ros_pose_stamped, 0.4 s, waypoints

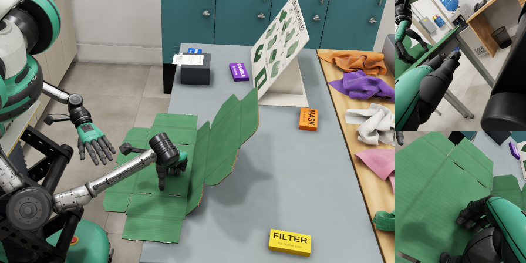R 492 -68 817, 0 0 -100, 4 100 0, 50, tips 23 15 124, 22 79 125, 4 81 125, -13 81 122, -28 83 110. L 229 90 712, 27 -40 -88, -51 72 -48, 29, tips 55 -104 74, 27 -143 97, 5 -153 102, -18 -145 97, -40 -123 85. Base. Camera 638 -1042 1719, -5 80 -60, 100 8 2
right_pose: {position: {x: 0.4916, y: -0.0683, z: 0.8170}, orientation: {x: -0.021, y: -1.000, z: -0.002, w: 0.002}}
right_gripper: {position: 0.0502}
right_thumb: {thumb_x: 0.0229, thumb_y: 0.0146, thumb_z: 0.1239}
right_index: {index_x: 0.0218, index_y: 0.0791, index_z: 0.1251}
right_middle: {middle_x: 0.0041, middle_y: 0.0806, middle_z: 0.1248}
right_ring: {ring_x: -0.0126, ring_y: 0.0808, ring_z: 0.1218}
right_little: {little_x: -0.0279, little_y: 0.0831, little_z: 0.1097}
left_pose: {position: {x: 0.2291, y: 0.0896, z: 0.7124}, orientation: {x: -0.293, y: 0.924, z: -0.236, w: 0.069}}
left_gripper: {position: 0.0295}
left_thumb: {thumb_x: 0.0554, thumb_y: -0.1036, thumb_z: 0.0745}
left_index: {index_x: 0.0269, index_y: -0.1433, index_z: 0.0970}
left_middle: {middle_x: 0.0046, middle_y: -0.1530, middle_z: 0.1017}
left_ring: {ring_x: -0.0179, ring_y: -0.1451, ring_z: 0.0975}
left_little: {little_x: -0.0396, little_y: -0.1234, little_z: 0.0850}
base: {forward: 0.0000, left: 0.0000, turn_left: 0.000}

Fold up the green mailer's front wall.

right_pose: {position: {x: 0.4863, y: -0.0705, z: 0.8038}, orientation: {x: -0.016, y: -1.000, z: 0.003, w: 0.011}}
right_gripper: {position: 0.0505}
right_thumb: {thumb_x: 0.0182, thumb_y: 0.0137, thumb_z: 0.1246}
right_index: {index_x: 0.0217, index_y: 0.0784, index_z: 0.1256}
right_middle: {middle_x: 0.0042, middle_y: 0.0802, middle_z: 0.1253}
right_ring: {ring_x: -0.0126, ring_y: 0.0806, ring_z: 0.1218}
right_little: {little_x: -0.0279, little_y: 0.0830, little_z: 0.1098}
left_pose: {position: {x: 0.2296, y: 0.0900, z: 0.7123}, orientation: {x: -0.293, y: 0.924, z: -0.237, w: 0.068}}
left_gripper: {position: 0.0299}
left_index: {index_x: 0.0263, index_y: -0.1436, index_z: 0.0970}
left_ring: {ring_x: -0.0179, ring_y: -0.1452, ring_z: 0.0974}
left_little: {little_x: -0.0398, little_y: -0.1243, little_z: 0.0837}
base: {forward: 0.0000, left: 0.0002, turn_left: 0.000}
